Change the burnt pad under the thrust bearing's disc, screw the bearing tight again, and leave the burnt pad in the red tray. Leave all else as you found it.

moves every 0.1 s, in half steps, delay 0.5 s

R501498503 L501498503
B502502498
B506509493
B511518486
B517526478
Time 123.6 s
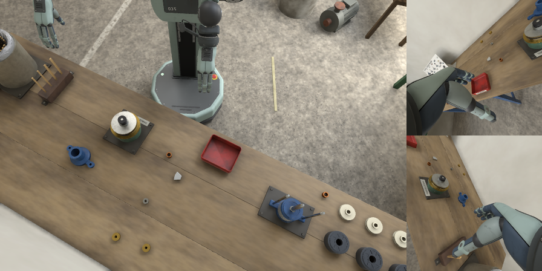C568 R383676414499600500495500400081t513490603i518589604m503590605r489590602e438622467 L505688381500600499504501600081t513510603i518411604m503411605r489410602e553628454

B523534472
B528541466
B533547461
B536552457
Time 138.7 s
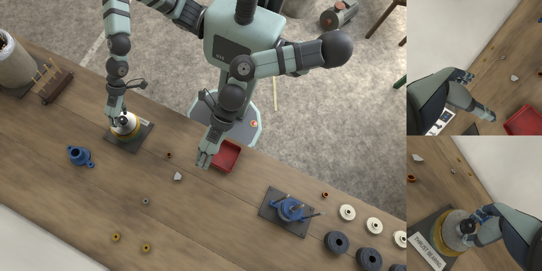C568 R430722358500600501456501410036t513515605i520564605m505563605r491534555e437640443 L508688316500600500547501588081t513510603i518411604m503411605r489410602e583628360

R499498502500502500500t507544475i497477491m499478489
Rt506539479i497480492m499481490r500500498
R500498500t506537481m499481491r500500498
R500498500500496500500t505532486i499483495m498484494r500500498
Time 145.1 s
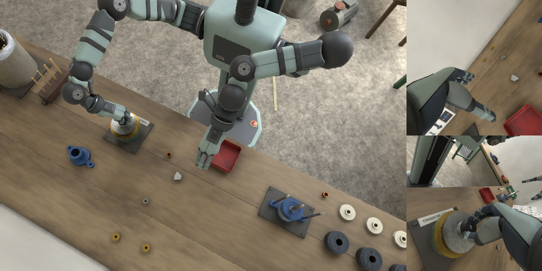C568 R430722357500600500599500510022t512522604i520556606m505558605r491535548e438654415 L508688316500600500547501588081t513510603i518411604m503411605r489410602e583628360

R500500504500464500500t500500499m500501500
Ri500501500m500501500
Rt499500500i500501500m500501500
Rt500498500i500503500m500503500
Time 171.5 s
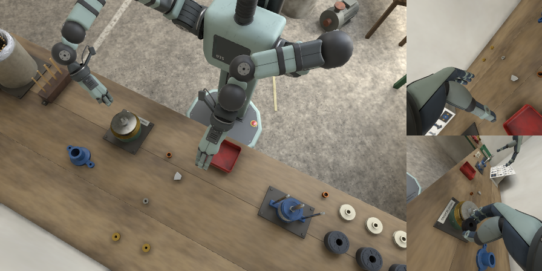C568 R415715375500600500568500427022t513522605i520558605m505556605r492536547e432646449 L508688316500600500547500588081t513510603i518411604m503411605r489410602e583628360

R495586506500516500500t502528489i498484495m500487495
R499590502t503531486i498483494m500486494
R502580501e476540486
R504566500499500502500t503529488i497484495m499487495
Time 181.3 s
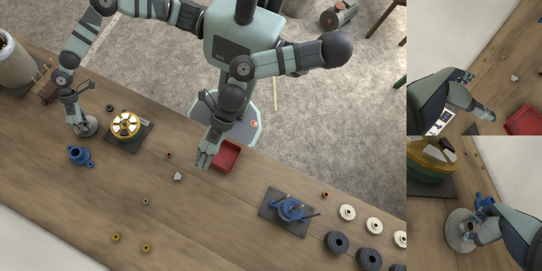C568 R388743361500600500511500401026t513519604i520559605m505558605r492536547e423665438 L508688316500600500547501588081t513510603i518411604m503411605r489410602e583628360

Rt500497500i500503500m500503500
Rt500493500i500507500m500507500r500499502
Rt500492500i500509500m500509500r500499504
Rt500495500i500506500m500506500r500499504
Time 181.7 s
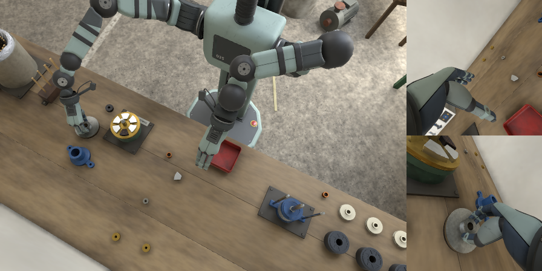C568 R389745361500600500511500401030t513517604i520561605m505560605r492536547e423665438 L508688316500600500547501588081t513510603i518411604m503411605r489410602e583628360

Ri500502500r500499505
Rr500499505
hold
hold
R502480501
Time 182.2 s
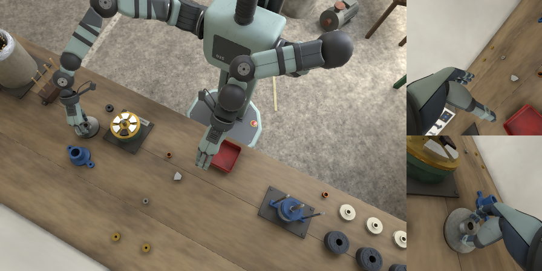C568 R389745361500600500511500401042t513512604i520567605m505566605r492535549e423666438 L508688316500600500547501588081t513510603i518411604m503411605r489410602e583628360

R504458502500498500500
R507430499499496502500
R514410498499490502500
R530402495500478500500
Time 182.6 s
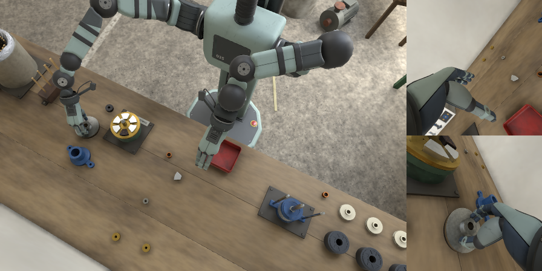C568 R389745361500600500511500401047t513509604i520569605m505569605r492534555e423666438 L508688316500600500547501588081t513510603i518411604m503411605r489410602e583628360

R544406488502462501500t500502500i500498500m500498500
R560428483502446501500t500505500i500495500m500495500
R573452479500434500500t500505500i500495500m500495500
R579476477500428500500t500505500i500495500m500495500
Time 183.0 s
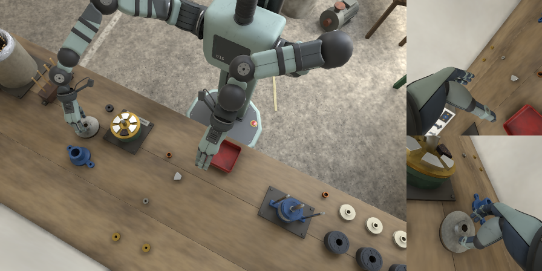C568 R389737361500600500512500401047t513509604i520569605m505569605r492534555e424662439 L508688316500600500547500588081t513510603i518411604m503411605r489410602e583628360

R579490477500428500500t500504500i500495500m500495500
R579498477500428500500t500504500i500496500
R579498477500428500500t500501500i500499500m500499500
R579500477500428500500t500507499i500497500m500496499r500500499
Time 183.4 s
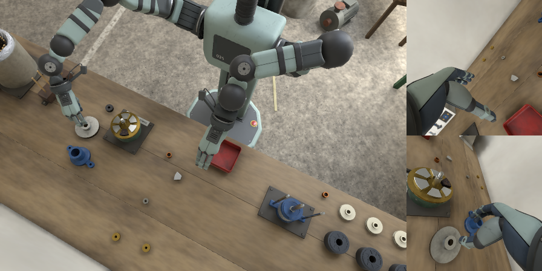C568 R397719358500600500537500407043t513511604i520567605m505567605r492534555e428654437 L508688316500600500547501588081t513510603i518411604m503411605r489410602e583628360

R578502479500432500500t500501500i500499500m500499500r500500501
R565522481500444500500t500504500i500498500m500498500r500500501
R547540486500458500500t500499500i500501500m500502500
R526546493500476500500t500499500
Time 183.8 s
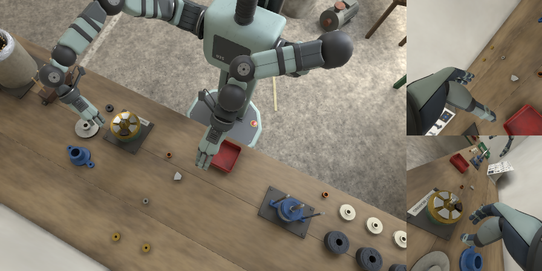C568 R413716353500600500579500438032t513516604i520561605m505561605r492534555e432654427 L508688316500600500547501588081t513510603i518411604m503411605r489410602e583628360

R509540500i500501500
R503524504
hold
hold
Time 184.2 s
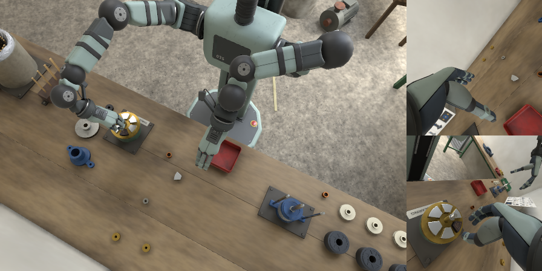C568 R428718348500600500598500482027t513520604i520559605m505559605r492534556e436657414 L508688316500600500547501588081t513510603i518411604m503411605r489410602e583628360

hold
R502508501500504500500
R501520503500506500500
R501522503
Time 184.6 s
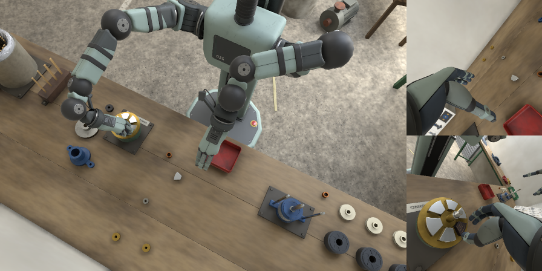C568 R431726347500600500600500493029t513519604i520560605m505560605r492534556e437661410 L508688316500600500547501588081t513510603i518411604m503411605r489410602e583628360

R502518501
R504514502
R504514502
hold
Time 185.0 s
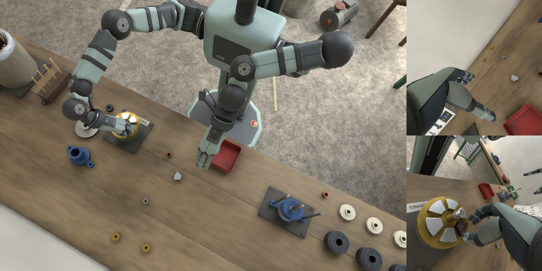C568 R431727347500600500600500491029t513519604i520560605m505560605r492534556e437661410 L508688316500600500547501588081t513510603i518411604m503411605r489410602e583628360

hold
Rt500503500m500497500
Rt500504500m500496500
Rt500499500m500496500
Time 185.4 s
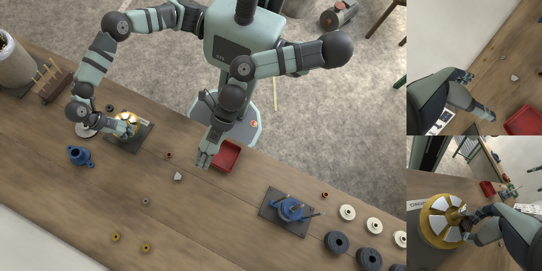C568 R431731347500600500600500490028t513519604i520560605m505560605r492534556e436663410 L508688316500600500547501588081t513510603i518411604m503411605r489410602e583628360

Rm500496500
Rm500496500
Rm500496500
Rm500495500
Rm500495500
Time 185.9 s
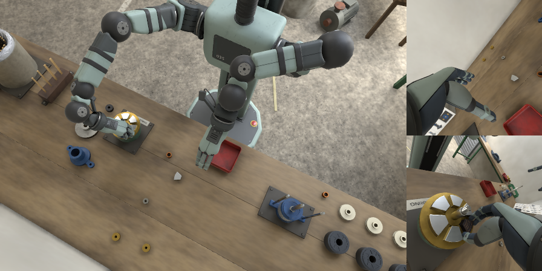C568 R431732347500600500600500490026t513520604i520560605m505557605r492534556e436663410 L508688316500600500547501588081t513510603i518411604m503411605r489410602e583628360

Rm500495500
R501504503m500495500
Rm500495500
Rm500495500
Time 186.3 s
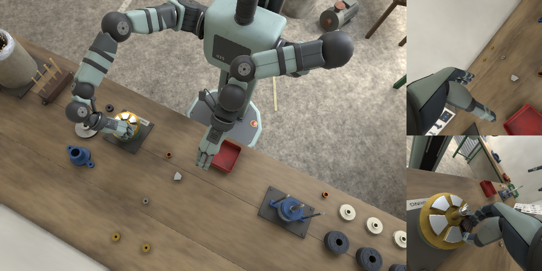C568 R431732347500600500600500490024t513519604i520559605m505553605r492534556e436663410 L508688316500600500547501588081t513510603i518411604m503411605r489410602e583628360

Rm500495500
Rm500495500
R500504504500502500500t500503500i500499500m500500499
Rt500508499i500497500m500499499r500500498
Rt500512498i500495499m500498498
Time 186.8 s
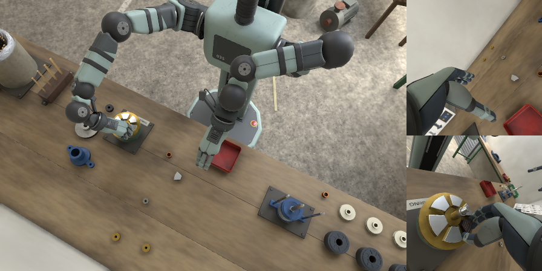C568 R431732347500600500600500490023t513518604i520559605m505548605r492534556e436663410 L509688316499600500547501588081t513510603i518411604m503411605r489410602e583628360

Rm500496498r500500497
R503500504t501511498i499493499m500494498
R503496504m500495498r500500498
R503490504i499493499r500500498
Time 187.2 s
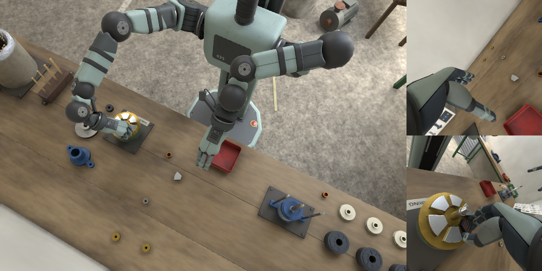C568 R431732347500600500599500490021t513519604i520559605m505546605r492534555e436663410 L509688316500600500547501588081t513510603i518411604m503411605r489410602e583628360

R503484504
R503480504t499507499i499494499m500498499r500500498
R503478504r500500498
R502480501r500500498
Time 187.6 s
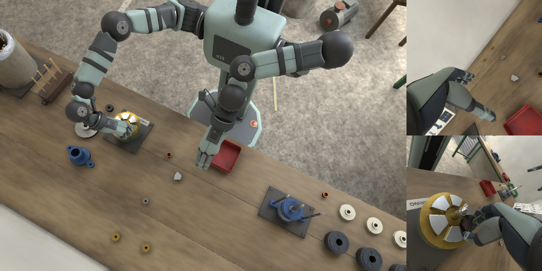C568 R431732347500600500599500489018t513521604i520559605m505545605r492534553e436663410 L508688316500600500547501588081t513510603i518411604m503411605r489410602e583628360

Rr500501498
Rt500508498i499494498
Rt500510498i499493498m500498499r500501499
Rt500511497m500497499r500501499
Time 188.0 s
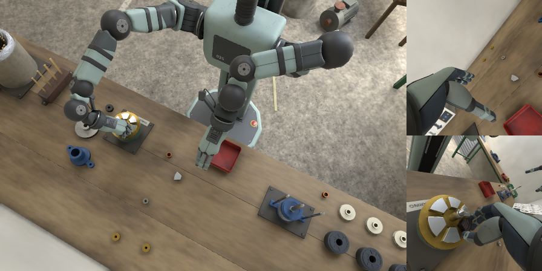C568 R431728347500600500599500489019t513520605i520559606m505544605r492534550e436662411 L508688316500600500547501588081t513510603i518411604m503411605r489410602e583628360

R503488504i499492498 L511498496
R503470504r500501499 L524498487
R510446503 L544500471
R521424499 L568500454
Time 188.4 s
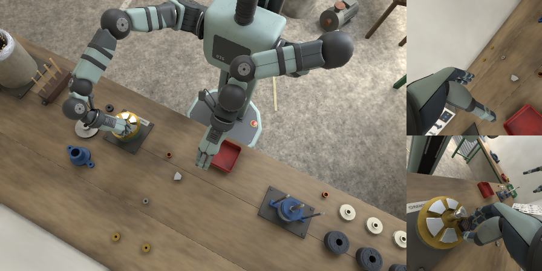C568 R431727347500600500599500489018t513520605i520559605m505544605r492535548e437661411 L508688316500600500547501588081t513510603i518411604m503411605r489410602e583628360

R548430493 L583500441
R583462486 L589498437
R605490483 L589498437
R612498482 L589500437
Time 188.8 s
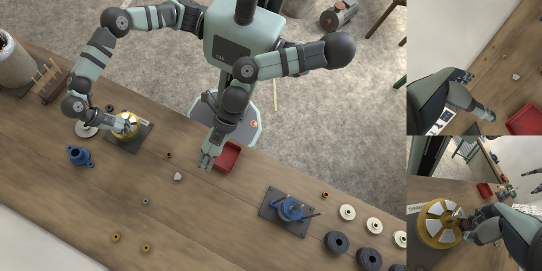C568 R431722347500600500599500489018t513521604i521559605m505544605r492536547e437659412 L512688313500600500547501588081t513510603i518411604m503411605r489410602e587629359

R612498482500498500500 L589500437
R610498481t500509498i498493498m500499499e526488484 L589498439e540526487
R610500481t500508499m500499500 L589498439e534526486
R608500485 L589500439e527524487
